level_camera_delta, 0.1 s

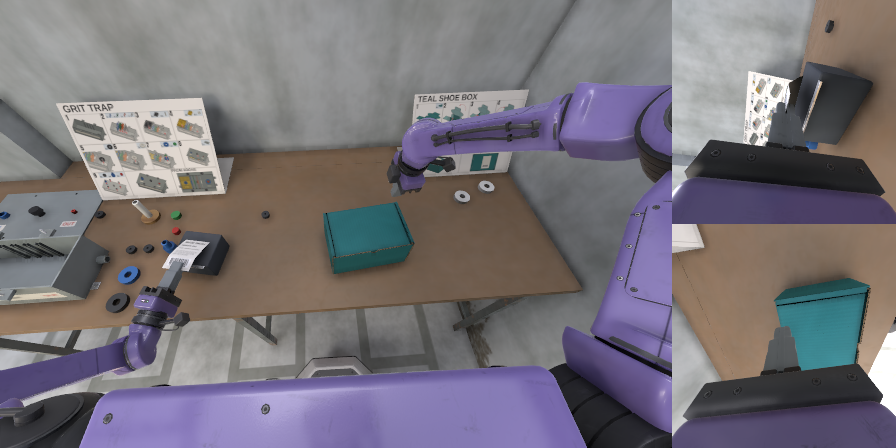R 171 526 461, -4 98 20, 18 21 -96, 0. L -431 626 277, 12 0 99, 0 100 0, 0. Base. Head -3 56. Camera 1537, 0 83 56, 100 0 0

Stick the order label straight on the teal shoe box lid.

R500500500 L508448501500500500501 B500500500
